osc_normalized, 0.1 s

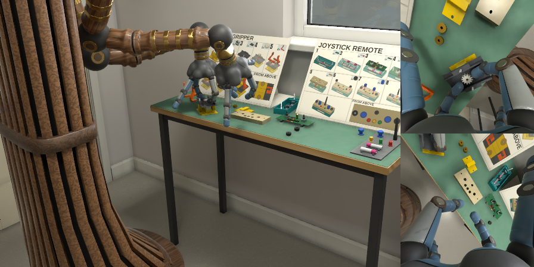R 536 -212 131, 51 19 -84, 34 -94 0, 28, tips 0 -24 179, 146 0 158, 0 23 179, -146 0 158. L 584 29 45, 3 -3 -100, -19 -98 3, 33, tips 0 26 163, 145 0 159, 0 -26 163, -146 0 158. Base. Camera -637 -1315 629, 61 70 -37, 74 -67 -6

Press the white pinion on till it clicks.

[0.000, 0.000, 0.000, 0.000, 0.000, 0.000, 0.71, 0.000, 0.000, 0.000, 0.000, 0.000, 0.000, 0.000, 0.000, 0.000, 0.000, 0.000, 0.000, -0.001, -0.002, 0.008, 0.000, 0.000, 0.000, 0.66, 0.000, 0.000, 0.000, 0.000, 0.000, 0.000, 0.000, 0.000, 0.000, 0.000, 0.000, 0.000, 0.000, 0.000, 0.000]
